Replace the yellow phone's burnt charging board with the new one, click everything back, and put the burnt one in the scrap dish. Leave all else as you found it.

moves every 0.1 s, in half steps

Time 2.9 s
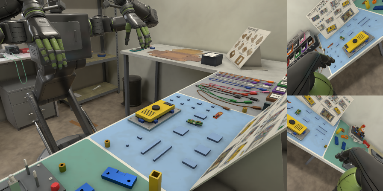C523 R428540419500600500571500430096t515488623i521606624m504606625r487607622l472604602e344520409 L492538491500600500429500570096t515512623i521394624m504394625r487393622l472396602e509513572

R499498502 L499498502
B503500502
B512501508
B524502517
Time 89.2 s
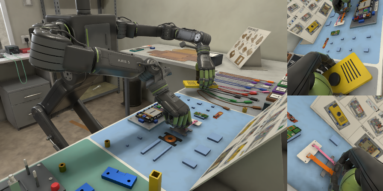C523 R531594402503600498582497443001t518535607i519558608m507545565r490542558l478541553e443525380 L570584488498600501496499600067t515493624i521410625m504410626r487410621l473415609e537533576

Rt500497500i499506500m500499504r500500502l500499502
Ri499504500m500500506l500499504
Rm499500506r500497504l500500503
Rm499500505r500497504l500500503
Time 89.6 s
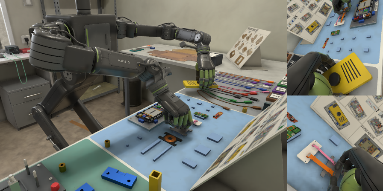C523 R531594402503600498582497443007t518532607i518563608m507544571r490541561l478540556e443525380 L570584488498600501496499600067t515493624i521410625m504410625r487410621l473415609e537533576

hold
Rm500500502r500500502
R497490501r500501503l501499502
R497482501m500500501e500488500
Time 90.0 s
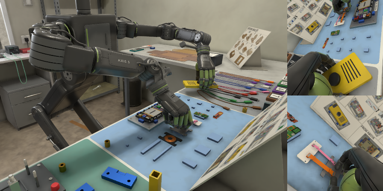C523 R531593402503600498582497443007t518531607i518563608m506544574r490539564l478540558e443525380 L570584488498600501496499600067t515493624i521410625m504410625r487410621l473415609e537533576

R495472502500494500500e490480497
R488464505500484500500e480478491 Le501500498
R479468509500474500500e467480486
R477470508500468500500e465484485
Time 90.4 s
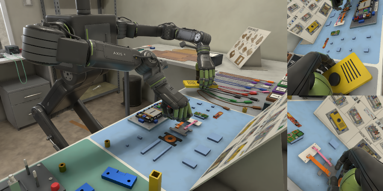C523 R529587403503600499586496450007t518531607i518563608m506543574r490540566l479539559e439520378 L570584488498600501496499600067t515493624i521410625m504410625r487410621l473415609e537532576

R472488509501464503500e462492486
R475488511502464501500
R474494510500464500500
R475490511500464500500
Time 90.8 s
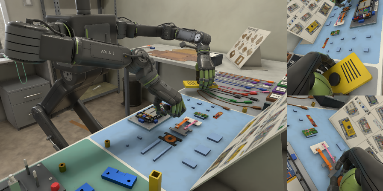C523 R524584405503600499597497477007t518531607i518563608m506543574r490540566l479539559e431519376 L570584488498600501496499600067t515493624i521410625m504410625r487410621l473415609e537533576

R474494510500464500500
R474498510502464501500
R474500510501464503500
R475498511499464502500
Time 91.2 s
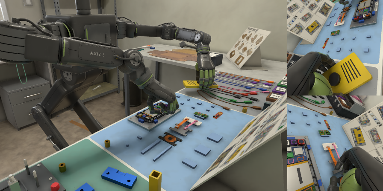C523 R518584407502600500600498504007t518531607i518563608m506543574r490540566l479539559e425518374 L570584488498600501496499600067t515493624i521410625m504410626r487410621l473415609e537533576

R474498513499464502500e481490496
R474498510500464500500
R475498511500464500500
R475500511502464501500
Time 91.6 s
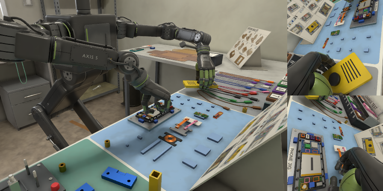C523 R513584410502600500595498530007t518531607i518563608m506543574r490540566l479539559e421517373 L570584488498600501496499600067t515493624i521410625m504410626r487410621l473415609e537533576

R475498511501462503500
R474498510499462502500
R473498512500464500500
R473502512500464500500
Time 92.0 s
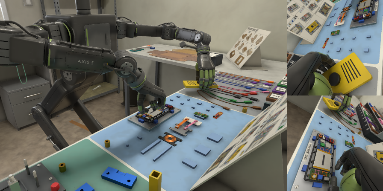C523 R508584412501600501584499555007t518531607i518563608m506543574r490540566l479539559e418520373 L570584488498600501496499600067t515493624i521410625m504410626r487410621l473415609e537533576

R475502511499464502500
R478502511499466502500
R482506508500474500500e506502501
R488514505500486500500e504506500
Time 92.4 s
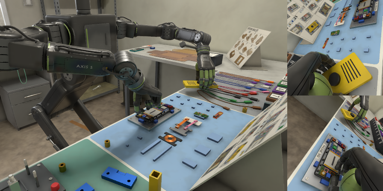C523 R503585414500600500568499573007t518531607i518563608m506543574r490540566l479539559e418522373 L570584488498600501496499600067t515493624i521410625m504410625r487410621l473415609e537533576

R495512502500494500500e506504501
Re506502501
hold
hold
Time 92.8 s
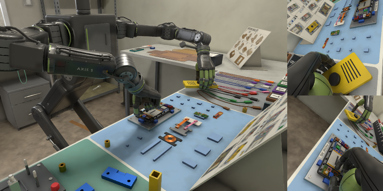C523 R503587414500600500566500575007t518531607i518563608m506543574r490540566l479539559e419523373 L570584488498600501496499600067t515493624i521410625m504410625r487410621l473415609e537533576

R497500501t499501500i500498500
R501506503t499502499i500497499
R502514505t500504498i501495498m500500498r500501498l500500498
R500516504t500501499i500498499m501500500r500501500l500499500
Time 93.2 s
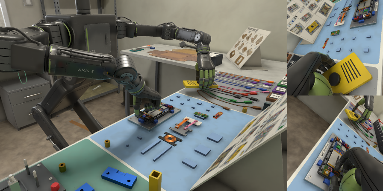C523 R503589415500600501566499575004t517533606i518561607m506543573r490540566l479539559e419523373 L570584488498600501496499600067t515493624i521410625m504410625r487410621l473415609e537533576

R499514502t500499500i500501500m500500501l500500501
R498508499t500498501
hold
hold
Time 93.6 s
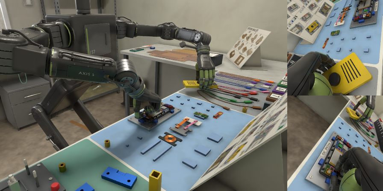C523 R503591415500600501566499575005t518532606i518561607m506543574r490541566l479539560e420524373 L570584488498600501496499600067t515493624i521410625m504410625r487410621l473415609e537533576

Ri500500501
Rt500505500i500496501
hold
R497500501i500495500
Rt500497500i501495500
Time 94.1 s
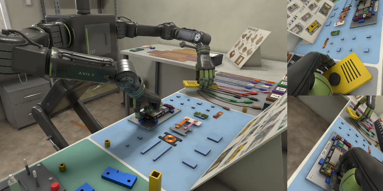C523 R503591415500600501566499575000t517536607i518557608m506543574r490541566l479539560e420524373 L570584488498600501496499600067t515493624i521410625m504410625r487410621l473415609e537533576

Rt500497500i501495500
Rt501503497i501495497m500500499r500500499l500500499
Rt501512494i502490493m500500497r500500497l500500497
Rt502516491i503486489l501500497
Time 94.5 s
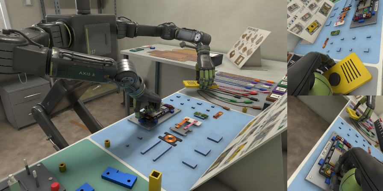C523 R504591415500600500566499575000t518535606i520556608m506543572r490541564l479539558e420524373 L570584488498600501496499600067t515493624i521410625m504410625r487410621l473415609e537533576

Rm500500497r500500497
Rt502517491i503483489m500500497r499500497l501501498
Rm500500497l500500498
Rm500500497r500500497l500500498
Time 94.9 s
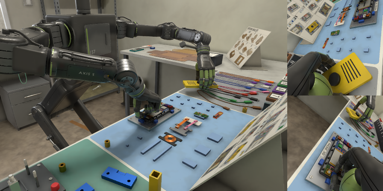C523 R503591415500600500566500575000t517535606i518556609m506544569r490541561l479540555e420524373 L570584488498600501496499600067t515493624i521410625m504410625r487410621l473415609e537533576

Ri504483488m500500497l500500498
Rm500500497r500501497l500501498
hold
R498498499m500500497r500501498l500501498
R498496499
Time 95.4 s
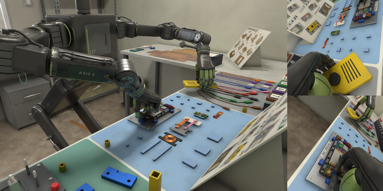C523 R503591415500600500566500575000t517535606i518556609m506544565r490541558l478541553e420524373 L570584488498600501496499600067t515493624i521410625m504410625r487410621l473415609e537533576

Rm500501498r500501498l500501498
R498494499
R498490499
R498488499
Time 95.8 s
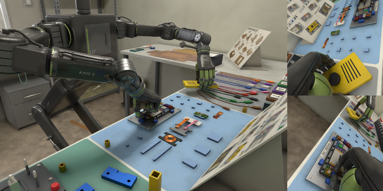C523 R503590415500600500566500575000t517536607i518556609m506545563r490542556l478542551e420524373 L571584488498600501496499600067t515493624i521410625m504410625r487410621l473415609e537533576

R500486500
R500482500
R499480502
R497488501
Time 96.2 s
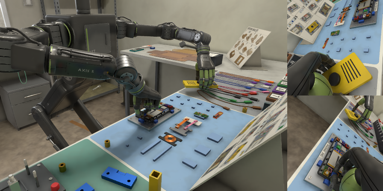C523 R503588415500600500566500575000t517536607i518556609m506545563r490542556l478542551e419523373 L570584488498600501496499600067t515493624i521410625m504410625r487410621l473415609e537532576

R500490500
hold
R499496502
hold
R497498501
hold
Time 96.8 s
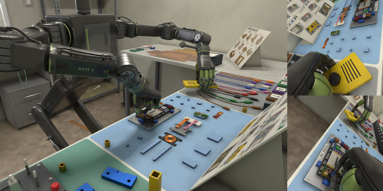C523 R503587415500600500566500575000t517536607i518556609m506545563r490542556l478542551e419523373 L570584488498600501496499600067t515493624i521410625m504410625r487410621l473415609e537533576

R496492495t502514491i503485489r499501500
R491484488t502512493i503487491
R480482466t501510494i502488492
R465488439500498500500t501509494i501489492
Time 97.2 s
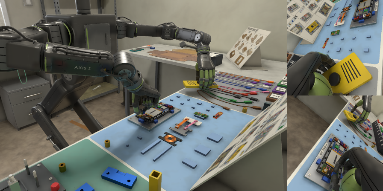C523 R502585411500600500566500575000t517536607i520556609m506545563r490543556l478542551e416523372 L570584488498600501496499600067t515493624i521410625m504410625r487410621l473415609e537533576

R460510432t501508495i501490493
R466540442i496492494e467516498
R479550461t503508495e487514499
R489542482499500502500i500493495
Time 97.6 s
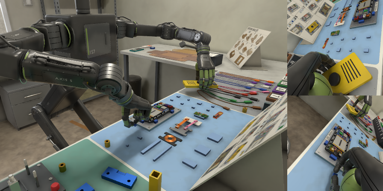C523 R495591399500600501566499575000t516534607i519555608m506545563r489543556l478542551e408526372 L570584487498600501496499600067t515493624i521410625m504410625r487410621l473415609e537532576

R497528498i502493496
R499518502t502509495
R499508502
Ri500494497
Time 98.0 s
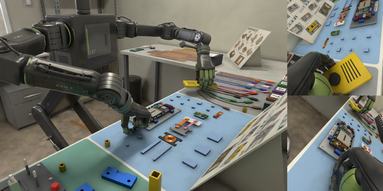C523 R495596398500600500566500575000t518535607i520555608m506545563r489543556l478542551e409527372 L570584488498600501496499600067t515493624i521410625m504410625r487410621l473415609e537533576

hold
hold
hold
hold
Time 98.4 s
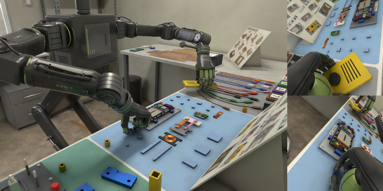C523 R495596398500600500566500575000t518535607i519555608m506545563r489543556l478542551e409527372 L570584488498600501496499600067t515493624i521410625m504410625r487410621l473415609e537533576

R500498500
R502498501
hold
hold
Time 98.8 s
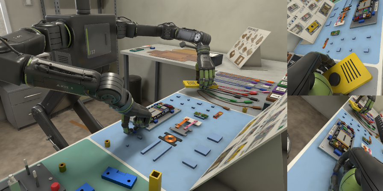C523 R495596398500600500566500575000t518535607i519555608m506545563r489543556l478542551e409527372 L570584488498600501496499600067t515493624i521410625m504410625r487410621l473415609e537533576

Rt501508496
Rt500504498i500497498
Rt500499500i500501500
Rt500497500i500502500
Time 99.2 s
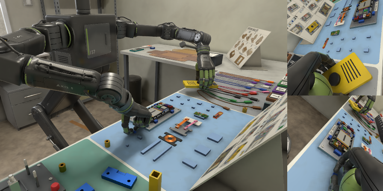C523 R495596398500600500566500575001t518534607i519555608m506545563r489543556l478542551e409527372 L570584488498600501496499600067t515493624i521410625m504410625r487410621l473415609e537533576

Rt500495501i500504500
Rt500498500i499506500m500499503r500499502l500499502
Rt500501500i499504500m500499507r501497504l500499503
Rm500498507r500498506l501497504
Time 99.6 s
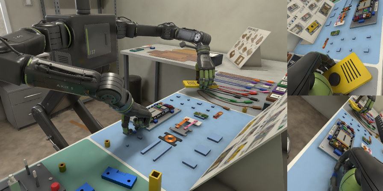C523 R495596398500600500566500575005t518532607i518561608m506543566r490541558l478541552e409527372 L570584488498600501496499600067t515493624i521410625m504410625r487410621l473415609e537533576

Rm500500506r500499503l501499505
R497492501m500501505r500500502
R497484501m500500502r500500502l500500503
R501472503m500500502
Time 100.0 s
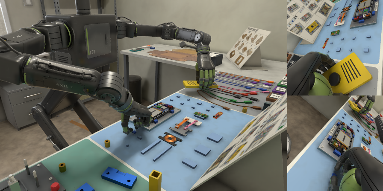C523 R495595398500600500566500575005t518533607i518561608m506543573r490540562l478539557e409527372 L570584488498600501496499600067t515493624i521410625m504410625r487410621l473415609e537533576

R505458507r500500502l500500502
R518450521r500500502
R534454542r500500502l501500501
R545470555r500500502e553480504
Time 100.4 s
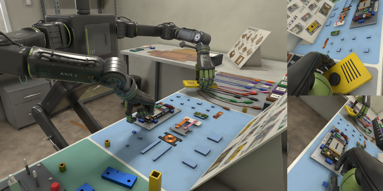C523 R499586403500600500566500575004t518533607i518561608m506543574r490540565l478539559e412524372 L570584488498600501496499600067t515493624i521410625m504410625r487410621l473415609e537533576

R548488557
R536504543
R517514523
R503512506
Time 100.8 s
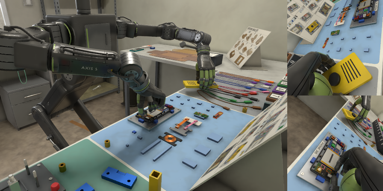C523 R507586412499600500566500575004t518533607i518561608m506543574r490540566l479539560e422523373 L571584488498600501496499600067t515493624i521410625m504410625r487410621l473415609e537533576

Li499538493m501521496r502511500
R497500501
hold
hold
R498504499
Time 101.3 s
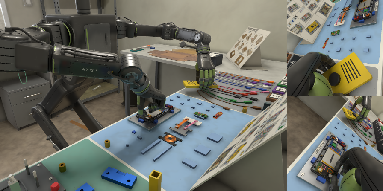C523 R507587412500600500566500575004t518533607i518561608m506543574r490540566l479539560e422523373 L570584488498600501496499600067t515493624i520410625m504410625r488410621l473415609e537533576

R498512499
R497518501
R497516501499500497500
R497510501
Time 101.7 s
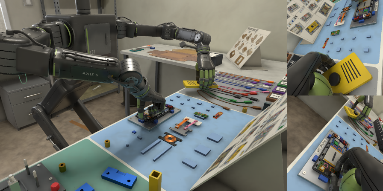C523 R507590412500600500566500575004t518533607i518561608m506543574r490540566l479539560e422525373 L570584488498600501496499600067t515493624i520410625m504410625r488410621l473415609e537533576

R497502501500500500500
R497500501
hold
Rt500501500i500499500
Rt500505500i501495500
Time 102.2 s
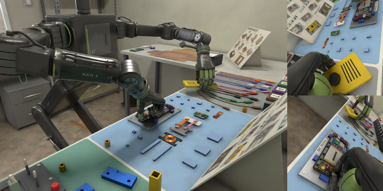C523 R507590412500600500566500575004t518533607i518561608m506543574r490540566l479539560e422525373 L570584488498600501496499600067t515493624i520410625m504410625r488410621l473415609e537533576

hold
Ri501495500
Rt500497499i500495500
Rt500499499i500498499
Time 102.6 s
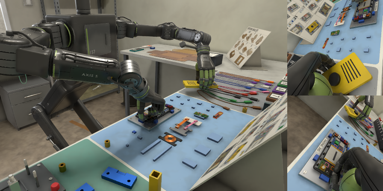C523 R507591412500600500566500575000t518535607i519556609m506543574r490540566l479539560e422525373 L570584488498600501496499600067t515493624i520410625m504410625r488410621l473415609e537533576

Rt500503497i500497497m500500498r500500498l500500498
Rt501506497i501496496m500500497r500500497
Rm500500497r500500497l501500497
Rt501506497i501494498m500500497r500500497 Lm500521496r500511500
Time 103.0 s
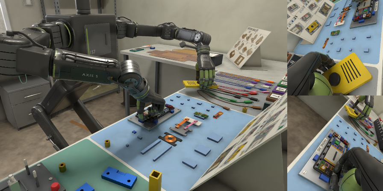C523 R507591412500600500566500575000t518534606i519555607m506543571r490540563l479539557e422525373 L570584488498600501496499600067t515493624i520410625m504410625r488410621l473415609e537533576

Rm500500497r500500497l501501497
R497494501m500500497r500500497
R497488501t500507497m500500497r500500497l500500498
R500484500m500500497r500501497l500500498
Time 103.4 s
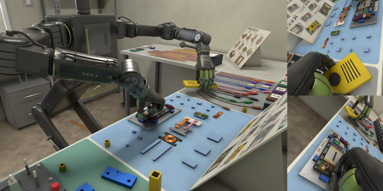C523 R507590412500600500566500575000t518534607i519555608m507543567r490540560l479540554e422525373 L570584488498600501496499600067t515493624i520410625m504410625r487410621l473415609e537533576

R500482500
R497486501m500500497r500501498l500501498
R497492501
hold
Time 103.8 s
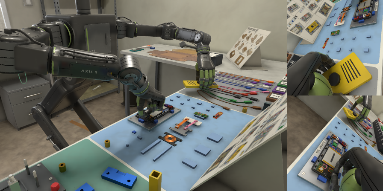C523 R506587412500600500566500575000t517535607i519555608m507543564r490541557l479541552e421524373 L570584488498600501496499600067t515493624i520410625m504410625r487410621l473415609e537533576

Rm500501499r499501499l500501499
hold
R502492497
R507482492
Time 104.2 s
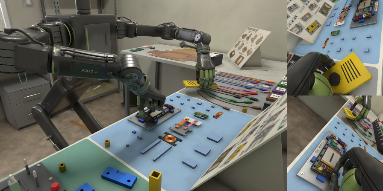C523 R507586411500600500566500575000t517535607i519555608m507544563r490542556l478542551e421524373 L570584488498600501496499600067t515493624i520410625m504410625r487410621l473415609e537533576

R521480475e512494502
R535488453e527496506
R540514449
R532546459
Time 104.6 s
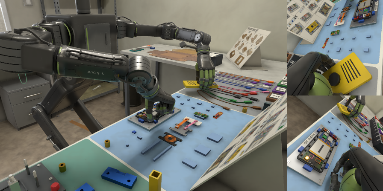C523 R514587402500600500566500575000t517535607i519555608m507544563r490542556l478542551e426524374 L570584488498600501496499600067t515493624i520410625m504410625r487410621l473415609e537532576

R518552476
R506540490
R499524497
R497514501
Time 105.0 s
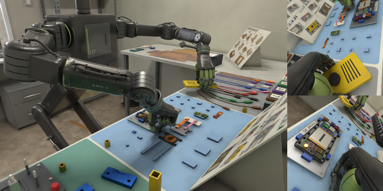C523 R516596400500600500566500575000t517535607i519555608m507544563r490542556l478542551e430529375 L570584488498600501496499600067t515493624i520410625m504410625r487410621l473415609e537532576

R497506501
hold
hold
R497500501
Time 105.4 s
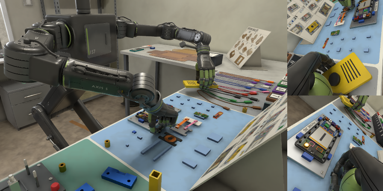C523 R516596400500600500566500575000t517535607i519555608m507544563r490542556l478542551e430530375 L570584488498600501496499600067t515493624i520410625m504410625r487410621l473415609e537532576

Rt502506497m500501500r500501499
Rt501503498i501497498r500501500
Rt500499500i500501500m500499500r500499500
Rt500497500i500502500m500499500r500499500
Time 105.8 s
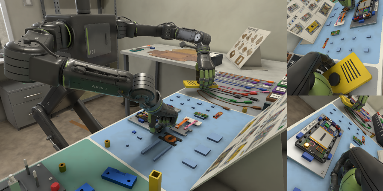C523 R516596400500600500566500575001t517534606i519556608m507544563r490542556l478542551e430530375 L570584488498600501496499600067t515493624i520410625m504410625r487410621l473415609e537532576

Rt500496501i499504500
Rt500498500i499505500m500500502r500500502l500499501
Rt500501500m500500506r500499504
R500496500t500501500m500499507r500501505l501498505
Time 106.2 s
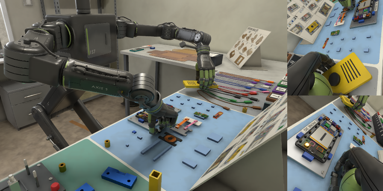C523 R516596400500600500566500575005t517532607i518561608m507544567r490541559l478541552e430530375 L570584488498600501496499600067t515493624i520410625m504410625r487410621l473415609e537532576

Rm500499507r500499506l501499504
R499492502m500500505
R499484502m500500502r500499503l500500502
R494466506m500501502r500500502
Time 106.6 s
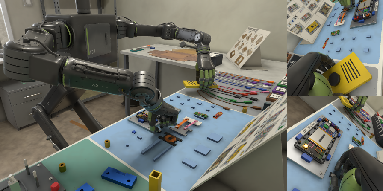C523 R516594400500600500566500575005t517532607i518561608m507543572r490540564l478540557e430529375 L570584488498600501496499600067t515493624i520410625m504410625r487410621l473415609e537532576

R487446511r500500502l500500502e487470495
R472444530e472466493
R450458552l500500502e459474491
R438478566e457484492
